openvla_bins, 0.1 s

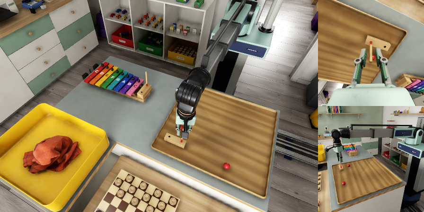R 102 108 829, 0 65 76, -100 -6 6, 25. Camera 812, 0 -65 -76

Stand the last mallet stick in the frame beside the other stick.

128 128 128 128 128 128 0
